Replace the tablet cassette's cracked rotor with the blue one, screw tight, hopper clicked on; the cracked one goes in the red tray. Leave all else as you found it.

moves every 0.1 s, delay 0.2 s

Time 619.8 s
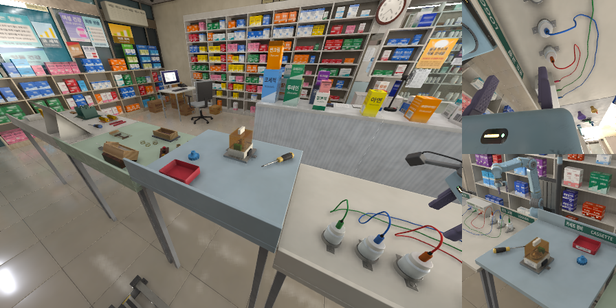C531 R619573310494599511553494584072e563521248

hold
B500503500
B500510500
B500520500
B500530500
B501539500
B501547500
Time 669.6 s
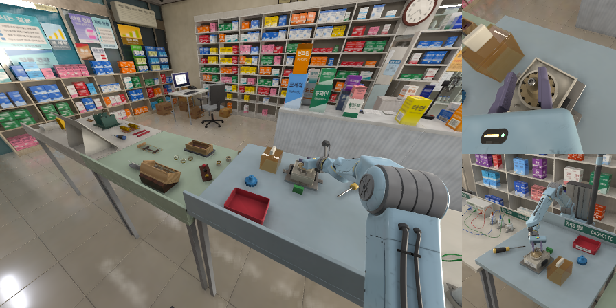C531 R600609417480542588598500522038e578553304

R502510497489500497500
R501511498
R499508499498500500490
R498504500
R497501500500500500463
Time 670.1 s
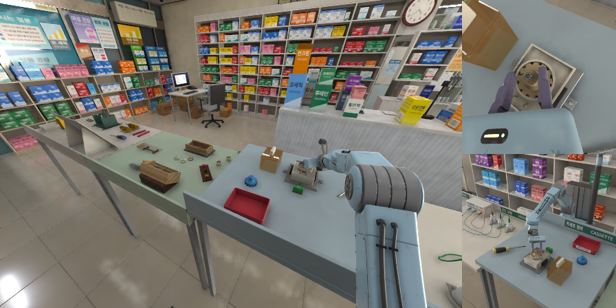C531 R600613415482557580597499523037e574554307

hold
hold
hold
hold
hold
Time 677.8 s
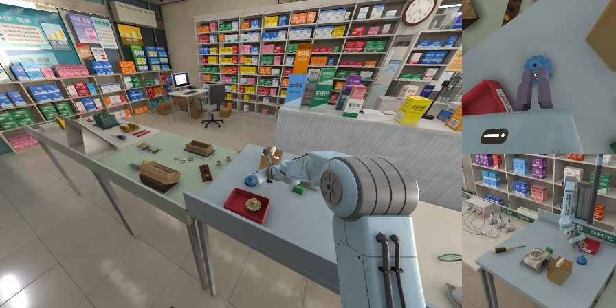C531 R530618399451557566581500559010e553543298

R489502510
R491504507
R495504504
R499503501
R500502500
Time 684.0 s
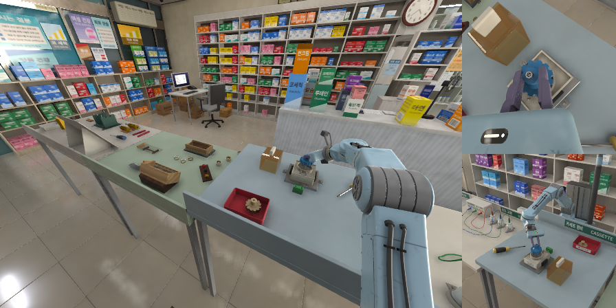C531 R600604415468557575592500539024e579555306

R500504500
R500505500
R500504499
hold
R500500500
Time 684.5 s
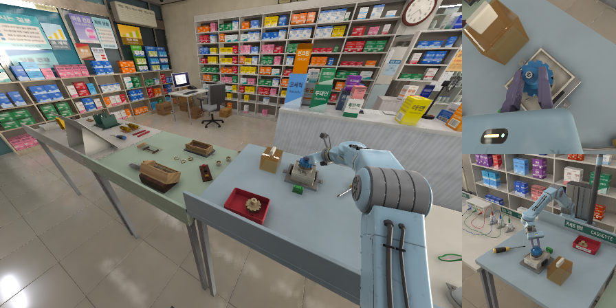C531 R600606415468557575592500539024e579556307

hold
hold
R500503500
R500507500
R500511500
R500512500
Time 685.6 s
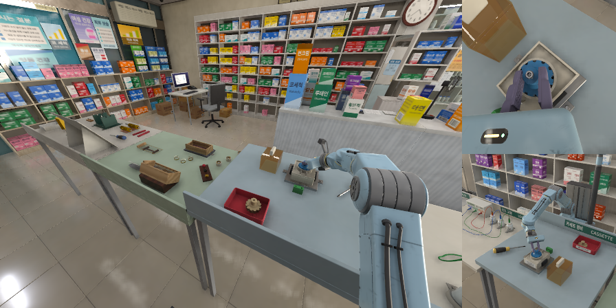C531 R600614415468557575592500539024e580558308

hold
hold
R500501500500500500513
R501500500
R502500500
R502499500
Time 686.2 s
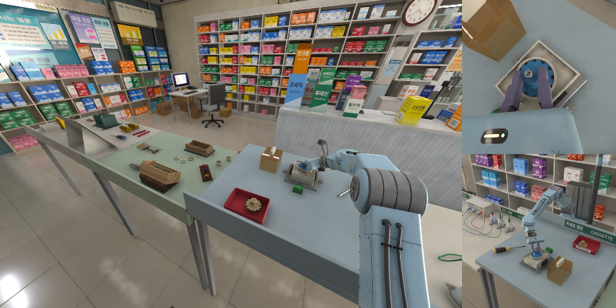C531 R600614415468557575592500539035e580558308

R502500501
hold
hold
hold
R500497499504502501500
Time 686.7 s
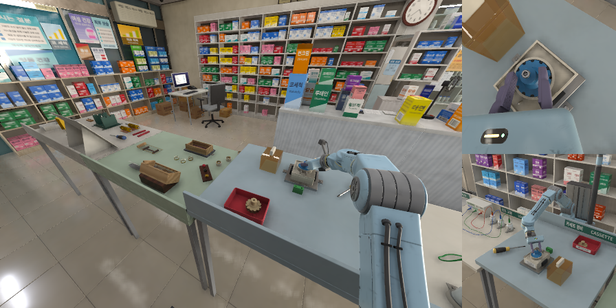C531 R601614415468557575592500539037e581558308

R500495498509504503500
R500493497514506505500
R501492496518507506500
R501491495520508506500e518493485
R501491495520508506500e522497486
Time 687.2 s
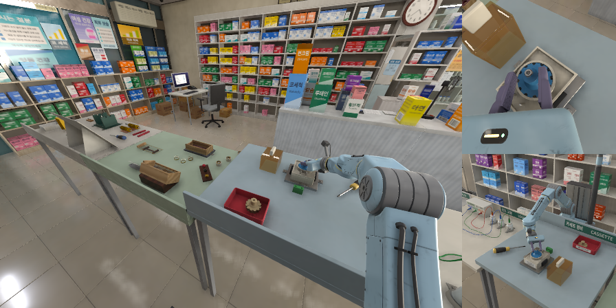C531 R600611414471539587595499531037e584554304

R501492496518507506500e519501491
R501494497515505504500e512502497
R501496499510504502500
hold
R500500500501500501500
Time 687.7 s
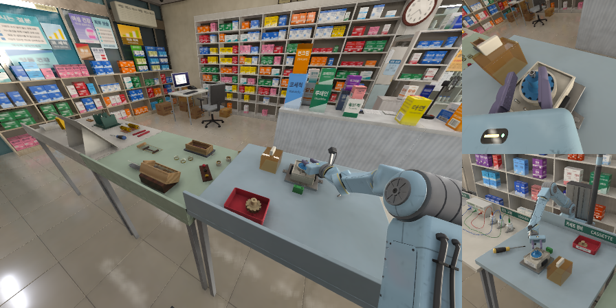C531 R601607412481509598598500519037e591554299

hold
hold
R495504511
R490507521
R488507516
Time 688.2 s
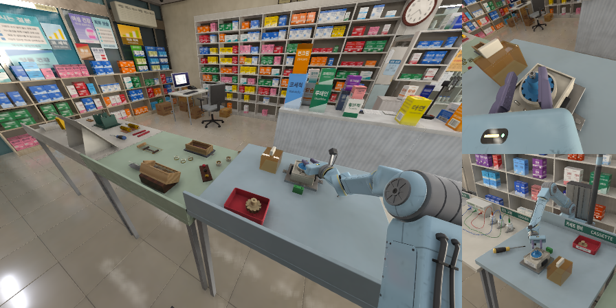C531 R600608416480509598598500520037e591555301

R492502502
R497499490
R499500484
R501500487
R503499496
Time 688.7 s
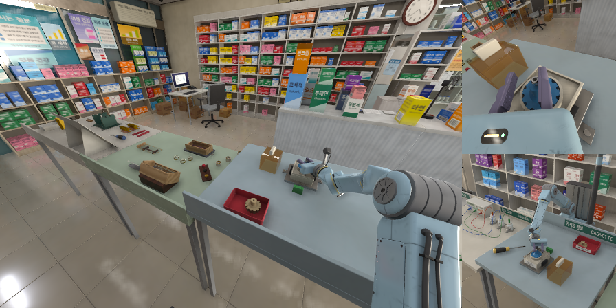C531 R598610414481509598598500519037e590556302

R500499508
R498500514
R495501511
R494500501
R496500490
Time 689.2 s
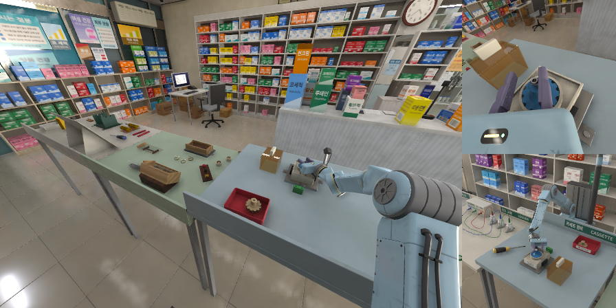C531 R598609418480509598598500520037e590558304

R499500484
R501499487
R502499497
R500499508
R498500514
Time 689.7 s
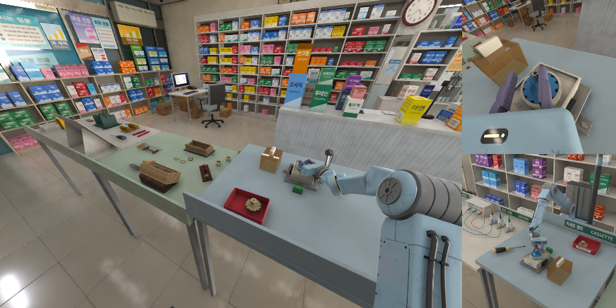C531 R599609415480509598598500520037e590556302

R495500511
R493500501
R496500490
R499500484
R501500487
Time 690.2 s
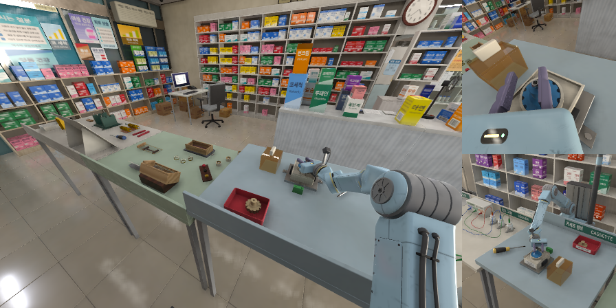C531 R598609416481509598598500519037e589557303

R502500497
R500500508
R498500514
R495500511
R493499502
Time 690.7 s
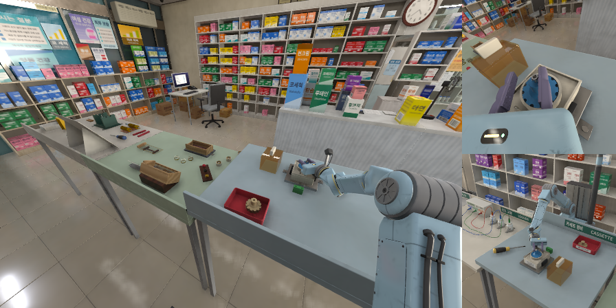C531 R598610418480509598598500520037e590557303

R496500490
R499500483
R501499486
R502499497
R500499508e504506503
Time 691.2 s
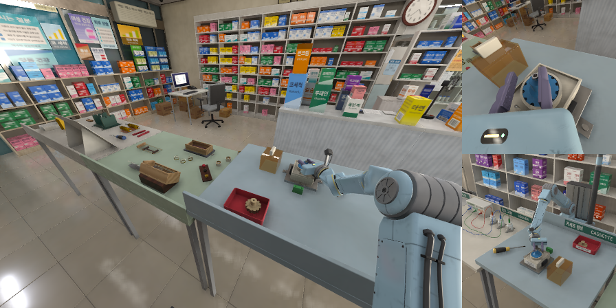C531 R598610414481509598598500519037e590555302

R498500515
R496501511
R493500501
R496500490
R499500484
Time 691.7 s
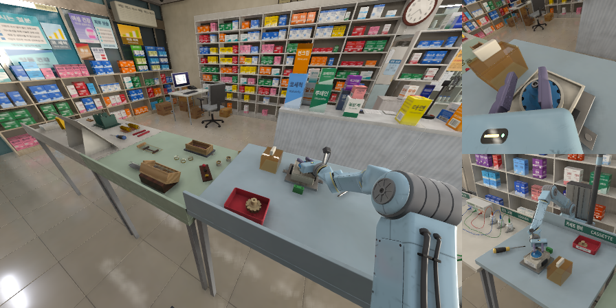C531 R597609418481509598598500519037e590558303

R501500487
R503499496
R501499508
R498500514
R494501511
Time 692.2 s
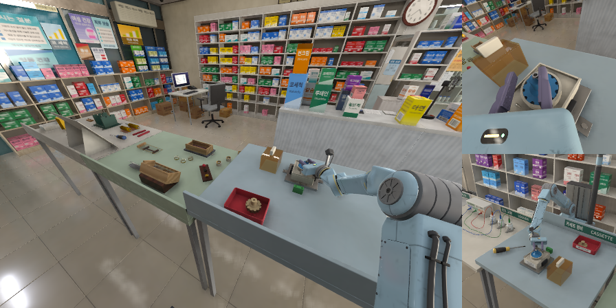C531 R599609416480509598598500520037e591556302

R493500501
R496499490
R499499483
R501499487
R502499497
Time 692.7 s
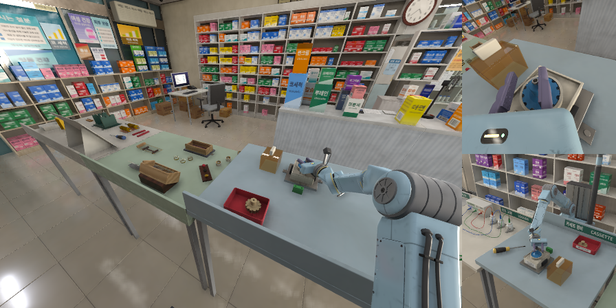C531 R598609415481509598598500519037e590556302

R500499508
R498500514
R495501510
R494500501
R496500491
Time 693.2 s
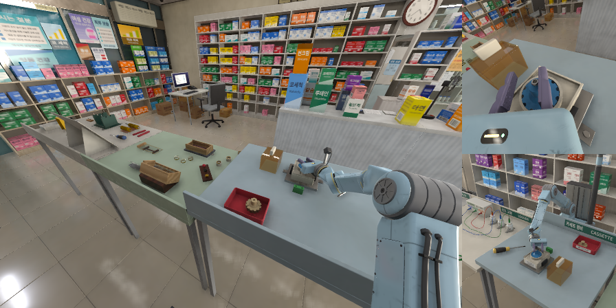C531 R598609418480509598598500520037e590558304

R499500484
R501499487
R502499497
R500499508
R498500514
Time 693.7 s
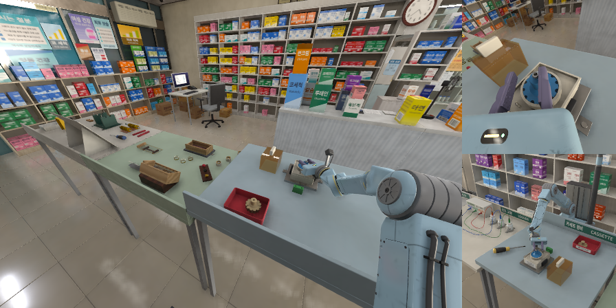C531 R599609415480509598598500520037e590556302

R495501511
R493500501
R496500490
R499500484
R501500487
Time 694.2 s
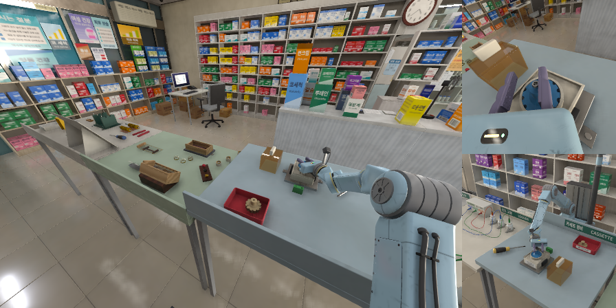C531 R598609417481509598598500519037e589557303

R503499497
R500499508
R498500514
R494501510
R493500501
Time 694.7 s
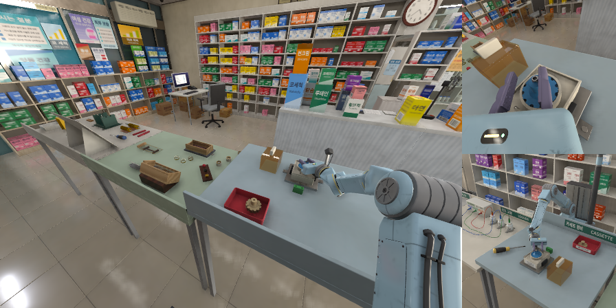C531 R598609418480509598598500520037e590557303

R496500490
R499500484e504491490
R501500486e506494492
R503499497
R500499508
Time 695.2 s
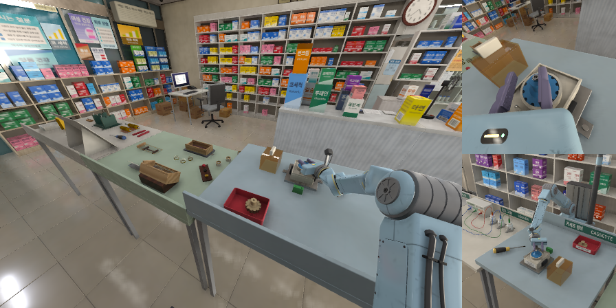C531 R598610414481509598598500519037e590556302

R498500514
R495501510
R494500501
R496500490
R499500484
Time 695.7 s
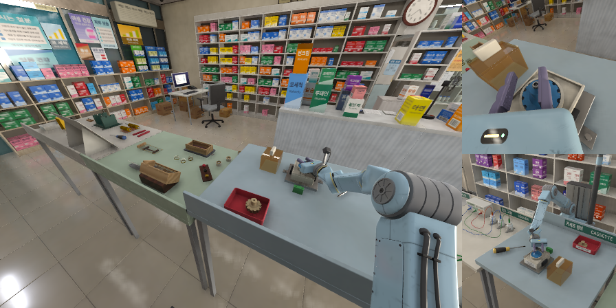C531 R598609418481509598598500519037e590558304

R501500487
R503500495
hold
R502500499
hold
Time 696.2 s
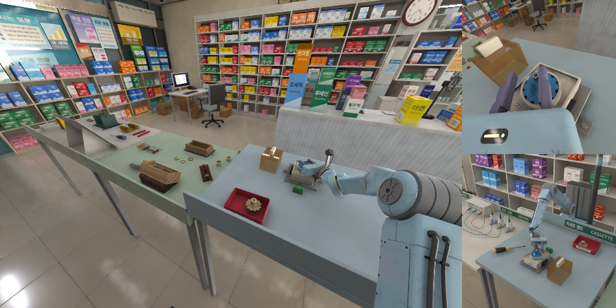C531 R599609414480509598598500520037e591556301

hold
R498500508
R496500516
R494500512
R494499501
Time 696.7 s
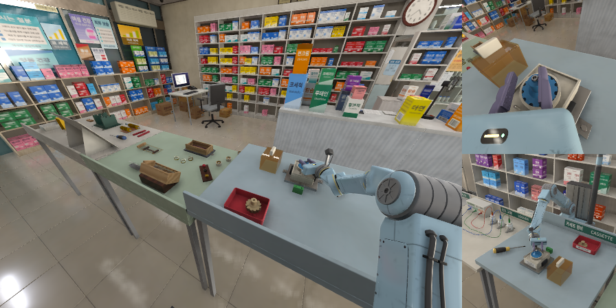C531 R598609417480509598598500520037e590557303

R497499490
R499500483
R502499486
R503499494
R501500507
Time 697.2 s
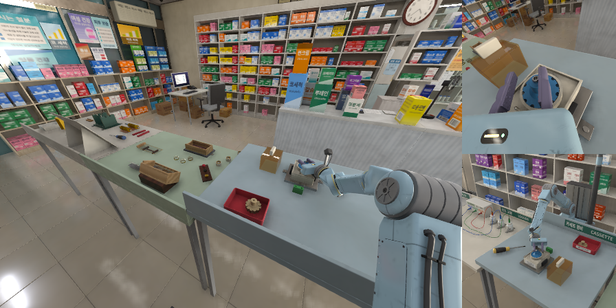C531 R598609414481509598598500520037e590556302

R498500514
R494500511
R493499501
R496500490
R499500484
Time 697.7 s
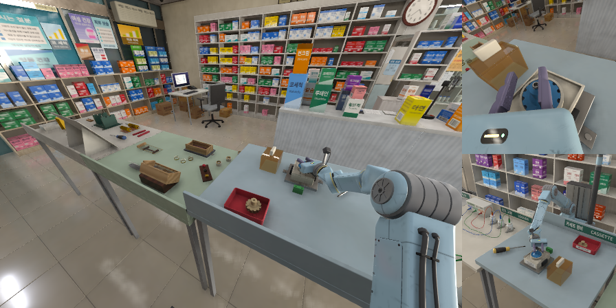C531 R597609418481509598598500519037e589557304

R501499486
R503499493
R501499506
R498500514
R494500511
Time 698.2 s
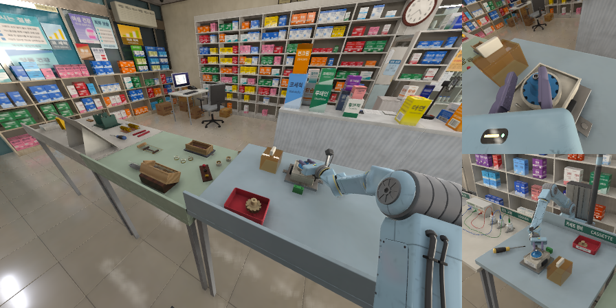C531 R599609416480509598598500520037e590556302

R493500501
R496500490
R498500483
R498499485
hold
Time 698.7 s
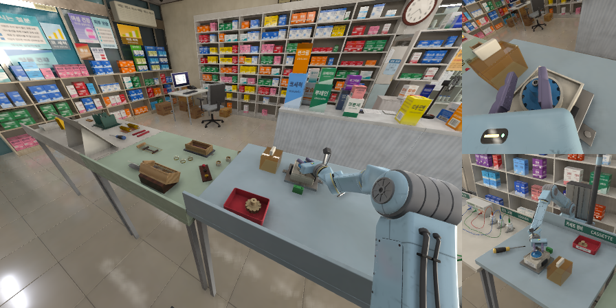C531 R598610415481509598598500519037e589556302

R496499494
hold
hold
R499500499
R502499499
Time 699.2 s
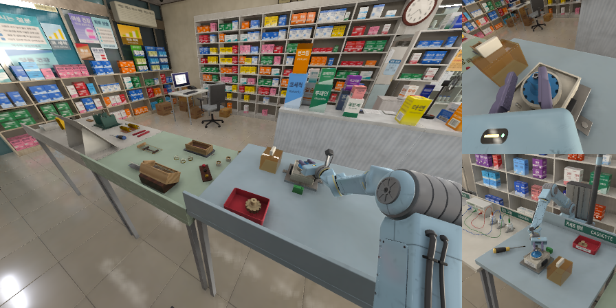C531 R598609414481509598598500519037e589555301

R502495500e504499496
R502490500500500500500
R501485499
R503483499499502500504
R520486494493511505500
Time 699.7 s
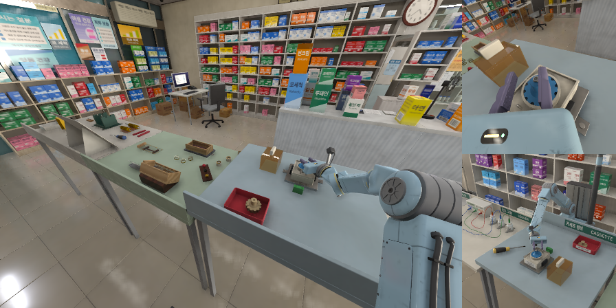C531 R599604414481509598598500519037e590554300

R539493487487520510509
R552498482483527513500
R556504481481530513506
R554507481481529512500
R550509481482527510506
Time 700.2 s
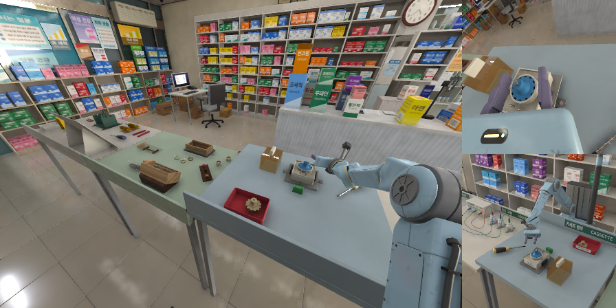C531 R620602407514532594596518480053e585546293

R550511482483527509500
R551513482483527508500
R552517481482526507500e512517514
R551519481482524505500e511523520
R545522484483522504500e512529523
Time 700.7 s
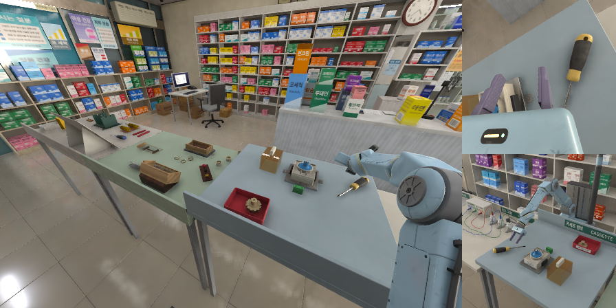C531 R650610395548566558567516427059e590550295

R542525486485519502500
R532524489489514501500
R519518494494509500500
R508509497497504499500
R503504499
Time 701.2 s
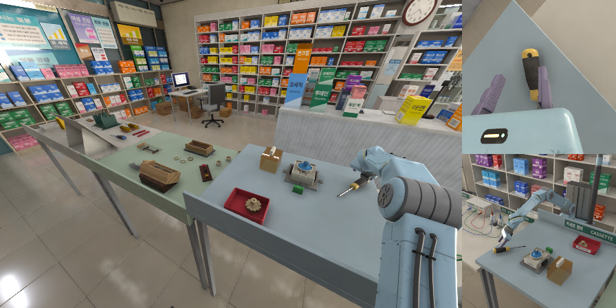C531 R667620389557577530544501410059e597564306

hold
R500500500
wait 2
R498506502500500500493
R496513503500500500488
R495521504
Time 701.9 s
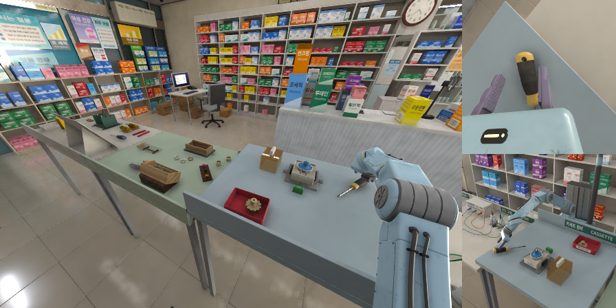C531 R668622389558576528544500410059e597565307

R496523503500499500500
R498520502
R499513501500500500491
R499506501
R499502502
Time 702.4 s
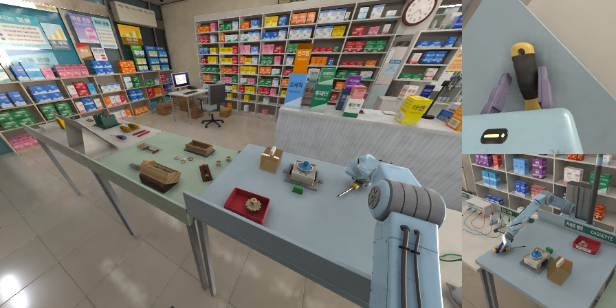C531 R666632391558577528544500410041e596569309

hold
R500500501500500500462
hold
hold
hold
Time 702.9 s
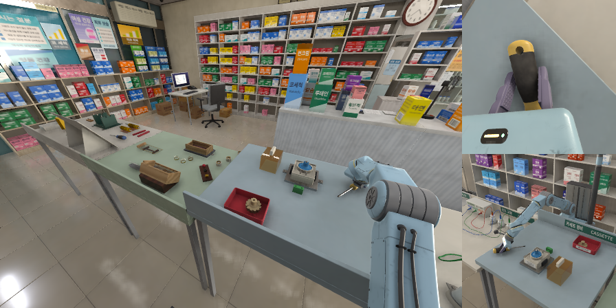C531 R666633391558577528544500410037e596569310

hold
hold
R500495500
R500489500
R500482500
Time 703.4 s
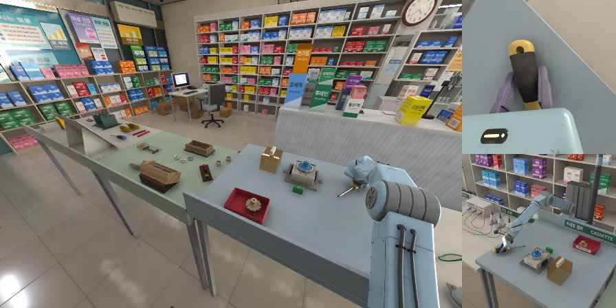C531 R666632391558577528544500410036e596569309

R499479500501500501500
R495474501504501502500
R491469502507503504500
R487465504511502504500
R485464505515500503500
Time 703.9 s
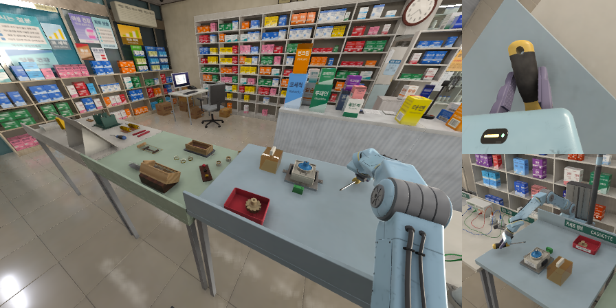C531 R664619392556576532542506410036e595564306

R483464506517496501500
R481464508519493499500
R480465509520491497500
R478466510521489495500
R476467511522487493500
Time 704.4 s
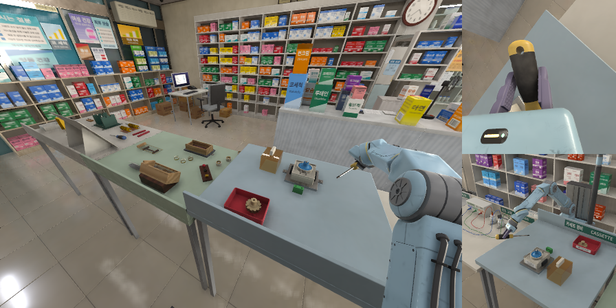C531 R654600396552562559550534420036e590550295

R475469512522485491500
R475471512521484490500
R475471512521483489500e490495498
R473471513521481488500
R472472513522479487500
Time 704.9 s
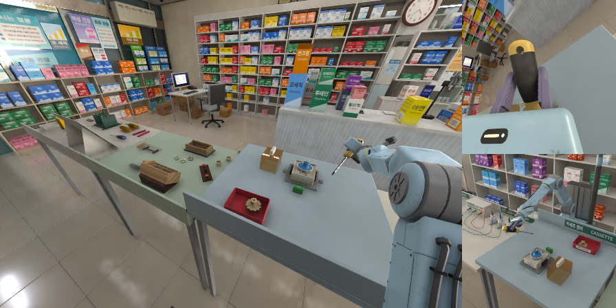C531 R641583402538523590575549456036e581542292

R468473515523477486500
R466473516524476486500
R463474515525474486500
R460475515525473486500
R459479515525473488500
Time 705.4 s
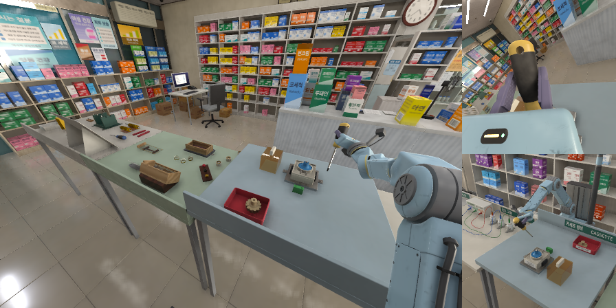C531 R621567411491473596593532518036e588548295

R457482515526473490500
R460488513524475493500
R466494510520478496500
R478502506513485498500
R491508502
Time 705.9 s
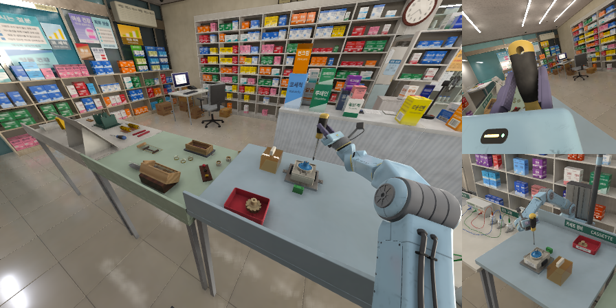C531 R602560417451444567579504561036e597569309

R498507500502499500500
R500505499501500500500
R500504501
hold
hold
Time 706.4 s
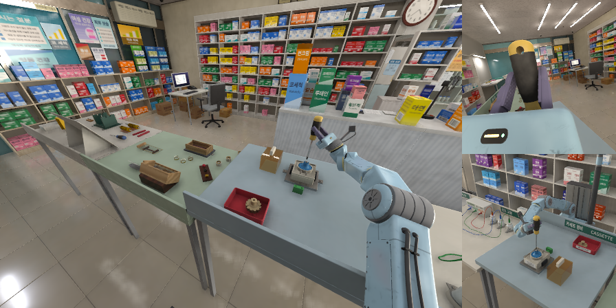C531 R599563418447441561575500566036e598575312

hold
hold
R500501499500497500500
R500503498500494500500
R500506498500493500500
R500507498500495500500
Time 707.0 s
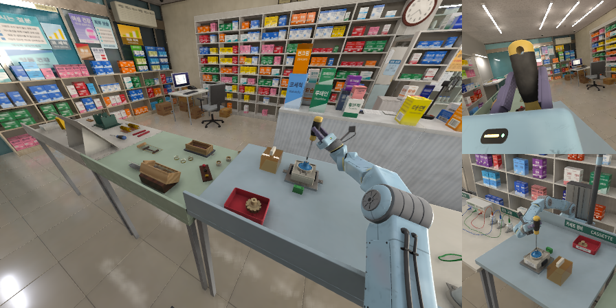C531 R599564417443441558571500570036e599577313

R500506499500497500500
R499505499
R500504500
hold
hold
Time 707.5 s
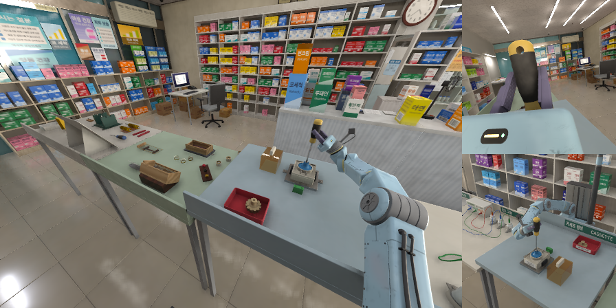C531 R599566417441441555569500573036e600580314

R501503500499505500500
R502503500500510500500
R502503500500513499500
R502503500499514500500
R503503499499515500500
R503503499499514500500
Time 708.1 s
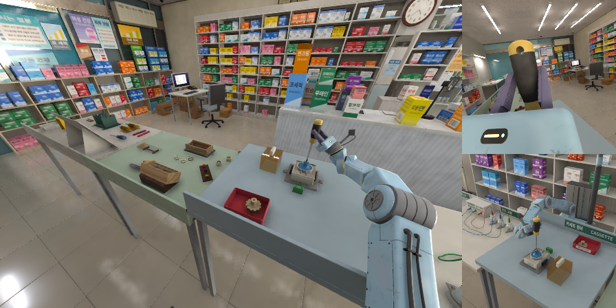C531 R600566416450440563578500562036e598572310

R503503500499513500500
R502503500498511500500
R502503500499508499500
R500500501500500500500
R500500501
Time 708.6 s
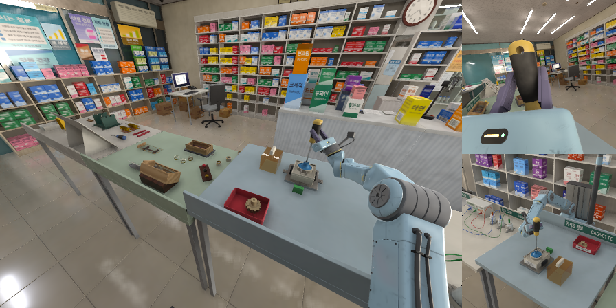C531 R600566416462440570588499547036e596566308

hold
hold
hold
R500501500500502500500
R501502500500503500500
